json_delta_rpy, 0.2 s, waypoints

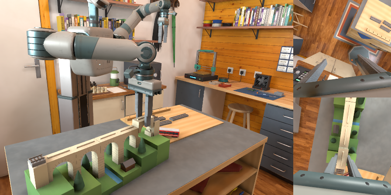R 584 -483 158, 1 1 -100, -91 42 0, 36. L 388 401 435, 0 0 -100, 0 -100 0, 128. Base. Camera 835 -1153 470, -32 90 -29, 94 35 4

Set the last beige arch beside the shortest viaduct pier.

{"right": {"position": {"x": 0.5, "y": -0.2, "z": -7.2}, "grip": 0.20}, "base": {"forward": -0.1, "left": 0.0, "turn_left": 0.0}}
